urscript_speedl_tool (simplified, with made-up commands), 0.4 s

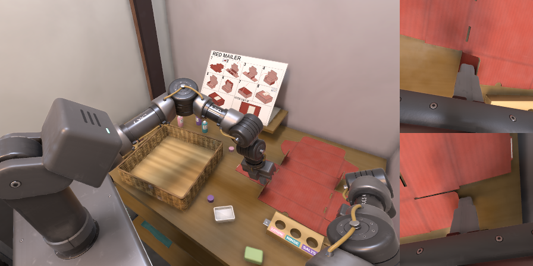R 456 738 353, 4 100 6, 78 0 -63, 0. L 214 682 546, 34 94 8, 76 -22 -61, 0. Base. Camera 751, -3 62 78, 100 5 0

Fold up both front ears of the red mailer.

right: speedl(in_tool([0.000, 0.000, 0.000, 0.00, 0.00, 0.00]), a=5)
right: rq_move(255)
left: speedl(in_tool([-0.027, 0.075, 0.096, -0.01, 0.00, 0.00]), a=5)
left: rq_move(252)
set_base([0.000, 0.000, 0.000])
